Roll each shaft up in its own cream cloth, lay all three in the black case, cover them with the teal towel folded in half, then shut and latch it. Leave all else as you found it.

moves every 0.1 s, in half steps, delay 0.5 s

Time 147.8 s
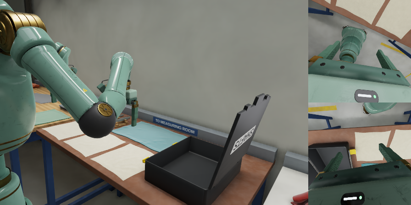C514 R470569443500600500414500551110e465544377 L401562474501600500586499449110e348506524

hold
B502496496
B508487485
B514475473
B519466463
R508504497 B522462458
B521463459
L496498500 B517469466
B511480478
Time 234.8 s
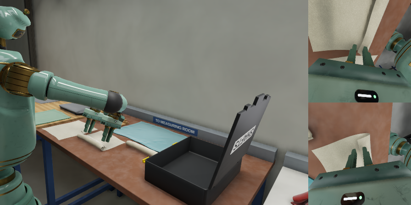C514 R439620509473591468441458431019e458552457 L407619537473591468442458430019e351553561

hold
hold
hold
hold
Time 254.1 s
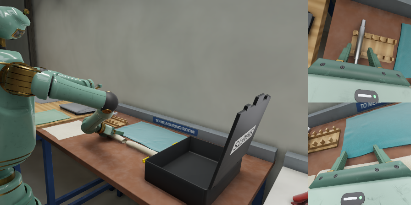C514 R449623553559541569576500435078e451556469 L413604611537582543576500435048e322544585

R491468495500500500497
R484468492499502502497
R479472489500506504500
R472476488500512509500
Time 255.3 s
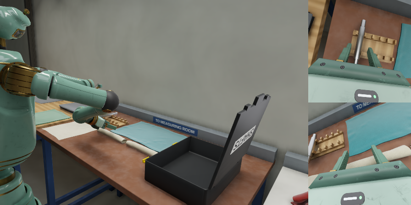C514 R440613549563550560565508425069e452554469 L414604611537582543576500435048e322544585

R455498483497526523500 L509522509
R455496483497526523500 L509522509501500498497
R456496484498526521500 L507520508
R453498482497526523495 L508520506
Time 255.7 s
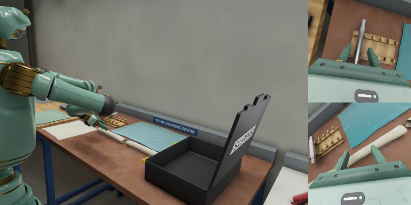C514 R431612546563562547548517414065e448560471 L415607612537582543576500435048e323546584

R455498483497526523500 L505520507
R455496483500526522500 L504518505
R452496484500528522500e489476530 L504516505
R452496484497528523495e496460534 L503514504500500500496
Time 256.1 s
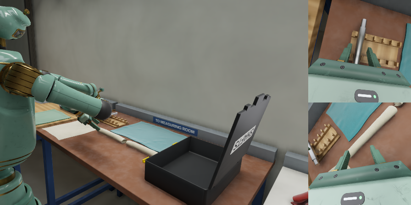C514 R421612542559573535527522406062e443566475 L417612614537582544576500435045e326549582

R455496483497526523500e496466529 L501514503
R453498482497526523500e494480520 L502512501500500500491
R452496484496526525500 L502508501
R452494484496526525496 L500502500500500500486
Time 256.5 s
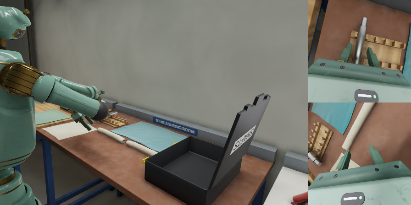C514 R411611539551583523505524403057e439569479 L418616616537582544576500435045e328551580

R452496484499526524500
R451496486499526524497 L500500500500500500490
R451494486499526524500 L500500500500500500490
R451494486497526523500 L500500500500500500490
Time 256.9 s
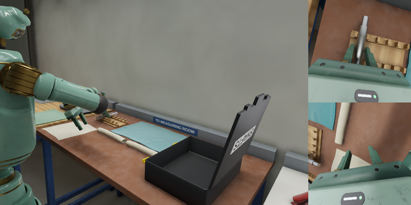C514 R401611535540591513482522404052e437562485 L419619616537582543576500435032e330553579

R451494486497524523500e493512501
R451494486497524523496
R457496487498522521500
R464496491500520518500
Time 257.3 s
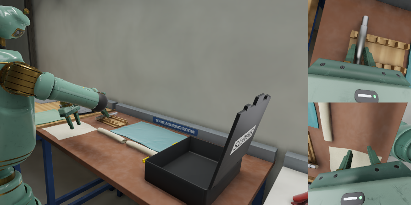C514 R391610532525597505461515409045e436560487 L419619616537582543576500435026e330553579

R472496492500514513500
R482498495500508509500
R490500497500504504500
R496500498499502502500
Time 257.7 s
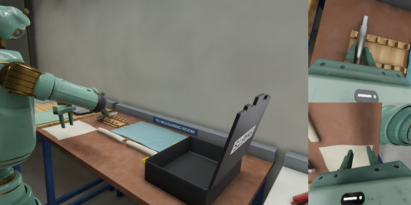C514 R381609530509600500443506418041e434562488 L419619616537582543576500435026e330553579

hold
hold
L500496500
L498492499
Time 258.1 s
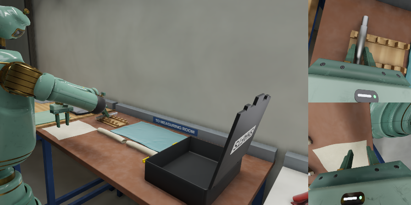C514 R376608528501600500436500424041e434563487 L419619616537582543576500435026e330553579

L498482499
L499472497
L497464492501502498500
L492460485501506498500
L483462476501512498500
